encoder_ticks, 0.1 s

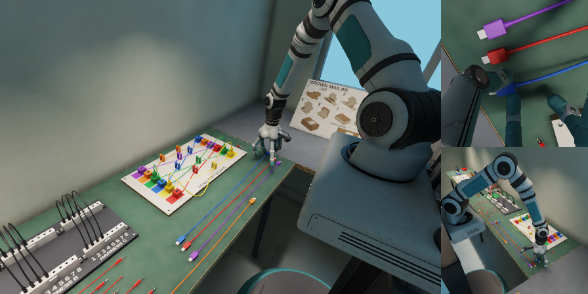R joints 45 49 107 -4 26 -53, 398 -346 797, -4 0 -100, 98 20 -4, 39, tips 0 -16 148, 112 -37 129, 27 43 147, -10 11 147, -74 -24 147. Torso joints 735. Base. Camera 162 532 1367, 41 -74 -54, -85 -52 7
2559,2607,3268,2004,2339,1445,39,0,-16,148,112,-37,129,27,43,147,-10,11,147,-74,-24,147,735,0,0,2048

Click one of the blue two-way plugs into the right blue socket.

2558,2577,3279,2006,2358,1444,24,0,-13,146,113,-37,129,27,44,148,-7,6,145,-75,-25,146,735,0,0,2048
